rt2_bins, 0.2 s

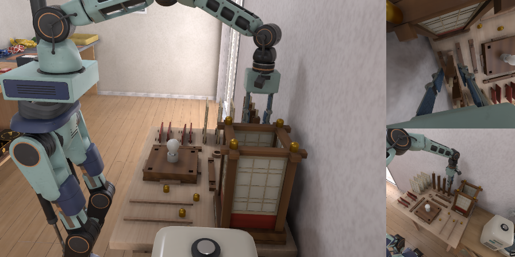R 673 -107 213, 0 0 -100, -100 1 0, 44. Base. Camera 473 -1001 601, 0 91 -41, 100 2 4

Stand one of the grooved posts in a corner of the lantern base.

0 128 128 106 128 128 128 174 128 128 128
